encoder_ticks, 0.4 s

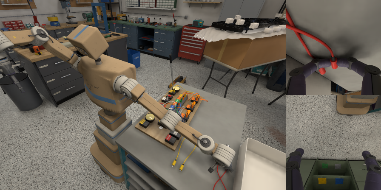R joints 150 11 -145 69 -84 63 33, 429 -290 1115, 2 0 -100, 0 100 0, 126, tips 0 -74 146, 0 74 147. L joints -11 63 73 40 4 -95 -12, -50 855 830, -46 15 -87, -30 -95 0, 8, tips 0 14 129, 0 -11 129. Torso joints 417. Base. Camera 480 720 1551, -63 -49 -60, -61 79 0
3760,2172,400,2835,1093,2767,2424,126,0,-74,146,0,74,147,1921,2763,2875,2499,2098,971,1913,8,0,14,129,0,-11,129,417,0,0,2048

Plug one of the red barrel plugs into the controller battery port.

3760,2173,400,2835,1093,2767,2423,126,0,-74,146,0,74,147,1902,2771,2894,2531,2101,932,1899,0,0,-6,115,0,16,108,417,0,0,2048
